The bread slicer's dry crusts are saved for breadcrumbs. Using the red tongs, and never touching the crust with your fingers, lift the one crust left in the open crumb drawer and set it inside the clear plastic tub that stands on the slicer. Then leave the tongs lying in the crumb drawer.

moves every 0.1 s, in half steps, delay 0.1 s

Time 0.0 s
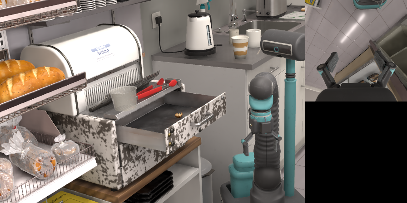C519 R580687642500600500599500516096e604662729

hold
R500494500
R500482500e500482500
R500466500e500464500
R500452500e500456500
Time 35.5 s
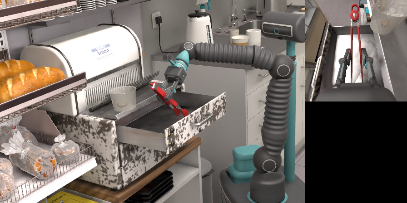C519 R499656709453560435419500559028e621642745

R475568463505500497500
R481562471504500498500
R484558481504500498500
R489550487504500498500
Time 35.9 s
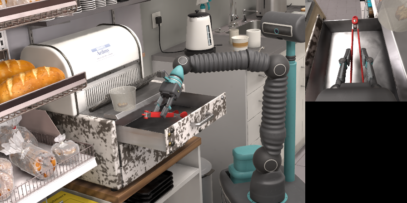C519 R495670703454563437419500559028e617641746

R496544491
R497536495
R498532496502500499500
R496524497
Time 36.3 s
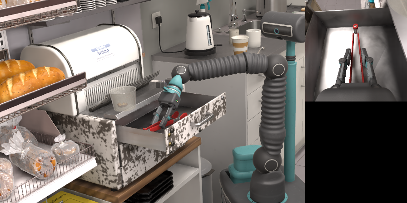C519 R494678701455564438419500559028e616641746

R499516498
hold
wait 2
R500500500
hold
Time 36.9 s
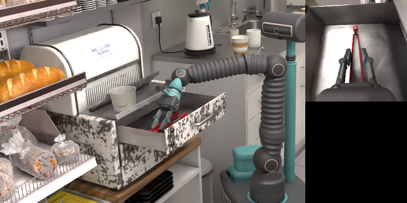C519 R494680701455564438419500559028e616641746

hold
hold
R500500500500500500522
hold
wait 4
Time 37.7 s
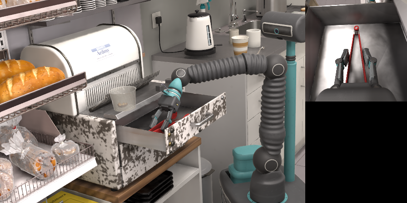C519 R494680701455564438419500559050e616641746

R500496500
R500490500
R500480500
R501460502498500501500
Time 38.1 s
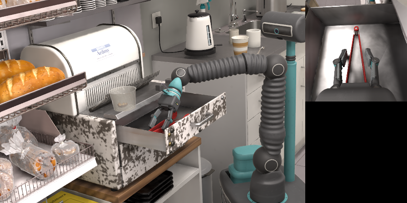C519 R494678701455564438419500559050e616641746

R504438503496500502500
R505420506495500503500
R504412509493500504500
R505412511494500505500
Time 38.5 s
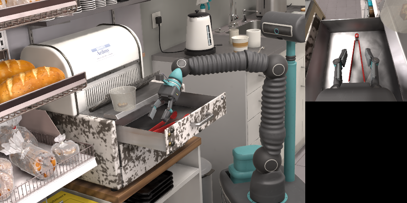C519 R494664702454562436419500559050e617641746

R507422510494500505500
R505442506495500503500
R502466504496500502500
R501486502
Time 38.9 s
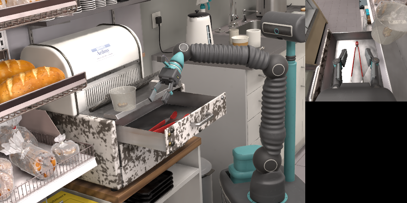C519 R496650704452558434419500559050e616641745

hold
hold
hold
hold
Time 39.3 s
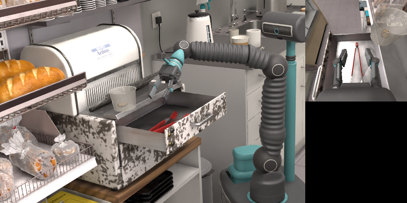C519 R496649704452558434419500559050e616641745

hold
hold
hold
hold
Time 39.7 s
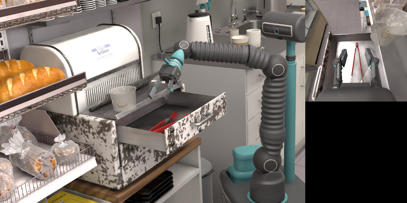C519 R496649704452558434419500559050e616641745

hold
hold
hold
hold
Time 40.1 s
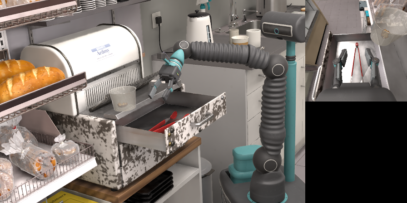C519 R496649704452558434419500559050e616641745

done
